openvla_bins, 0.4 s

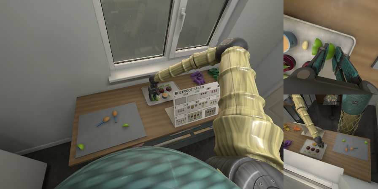R 101 34 1027, 0 67 74, -96 21 -19, 21. Base. Head -15 48. Camera 820, 0 -67 -74

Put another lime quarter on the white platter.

128 132 132 128 128 128 82 128 128 128 128 128
